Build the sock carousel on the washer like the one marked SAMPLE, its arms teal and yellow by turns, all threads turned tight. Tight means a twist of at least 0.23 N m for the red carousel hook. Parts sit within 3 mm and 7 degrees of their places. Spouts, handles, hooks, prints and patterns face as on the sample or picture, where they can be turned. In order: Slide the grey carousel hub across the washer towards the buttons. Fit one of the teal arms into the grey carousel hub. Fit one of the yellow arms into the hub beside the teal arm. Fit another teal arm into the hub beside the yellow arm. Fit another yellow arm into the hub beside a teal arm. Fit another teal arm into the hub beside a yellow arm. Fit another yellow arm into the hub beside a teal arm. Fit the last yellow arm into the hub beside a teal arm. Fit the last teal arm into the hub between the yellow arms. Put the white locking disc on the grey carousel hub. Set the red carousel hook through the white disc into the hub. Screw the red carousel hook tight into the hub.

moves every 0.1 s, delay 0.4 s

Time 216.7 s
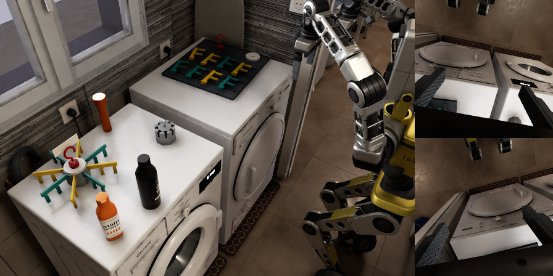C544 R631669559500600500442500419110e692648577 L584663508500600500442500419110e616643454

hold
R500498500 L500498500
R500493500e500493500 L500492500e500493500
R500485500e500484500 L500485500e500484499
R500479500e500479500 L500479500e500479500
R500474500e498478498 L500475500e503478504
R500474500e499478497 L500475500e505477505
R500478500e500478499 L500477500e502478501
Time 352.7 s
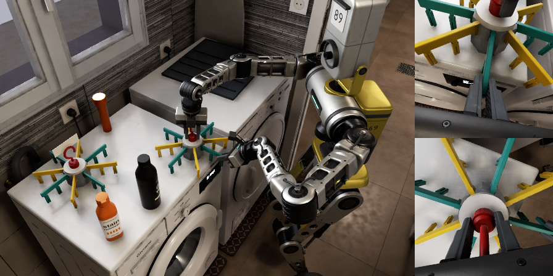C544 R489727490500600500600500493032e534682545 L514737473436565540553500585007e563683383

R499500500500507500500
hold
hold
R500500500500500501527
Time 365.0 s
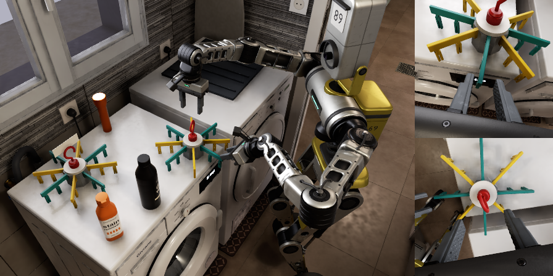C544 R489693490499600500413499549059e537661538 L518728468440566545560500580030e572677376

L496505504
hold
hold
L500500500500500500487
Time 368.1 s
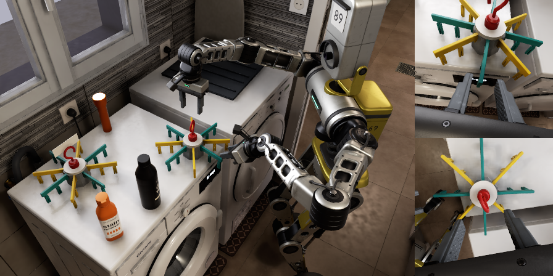C544 R489693490499600500413499549059e537661538 L520720465443566548564500576034e577673372

hold
hold
hold
hold
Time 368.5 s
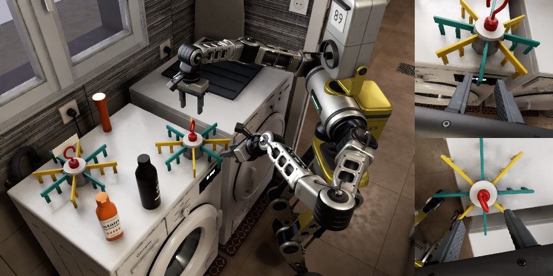C544 R489693490499600500413499549059e537661538 L521718464443566548565500576034e579672371

hold
hold
hold
hold
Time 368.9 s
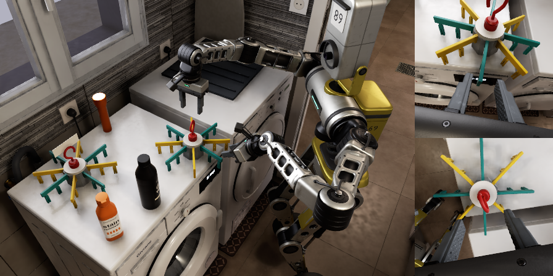C544 R489693490499600500413499549059e537661538 L520719464443566548565500576034e579672372

hold
hold
hold
hold
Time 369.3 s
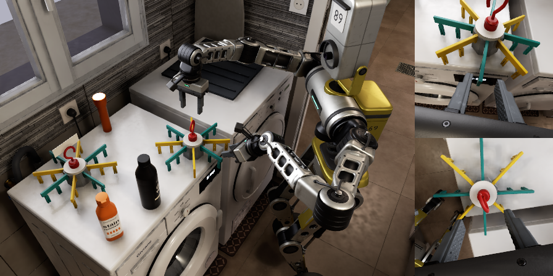C544 R489693490499600500413499549059e537661538 L520719464443566548565500576034e579672372

done
